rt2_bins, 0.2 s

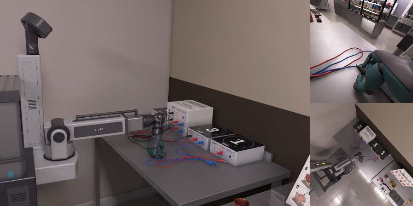R 563 -177 -4, 25 -31 -92, -83 -55 -5, 8, tips 17 28 104, 18 66 104, 6 36 87, -8 31 78, -18 32 70. Base. Camera -96 -1541 683, 40 89 -24, 92 -40 3

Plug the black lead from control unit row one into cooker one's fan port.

0 128 128 128 128 128 128 248 128 131 128 129 125 127 128 128 128 128 128 128 128 128 128 128 128 128
